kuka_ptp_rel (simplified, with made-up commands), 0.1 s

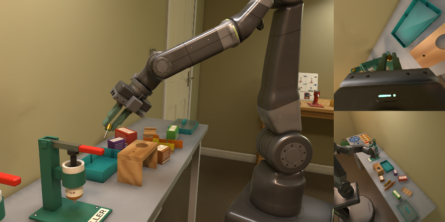R joints -38 15 103 1 24 -112, 489 257 189, 49 39 -78, -35 -73 -58, 16. Torso joints 446. Base. Camera -50 791 410, 53 -82 -23, -83 -55 4

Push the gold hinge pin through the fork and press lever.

PTP_REL {A1 2.26, A2 1.49, A3 -2.83, A4 9.70, A5 2.86, A6 -4.99}
GRIP(0.0)
